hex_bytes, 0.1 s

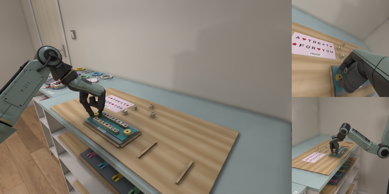R -214 312 572, 0 100 1, 97 0 24, 4, tips 7 39 146, 24 70 150, 8 54 76, -13 51 67. Base. Camera 1220, 0 40 92, 100 1 0

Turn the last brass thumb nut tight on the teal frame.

7FC8028047FD80D818FFF7BC7F2816800800800800800800800800800800800800
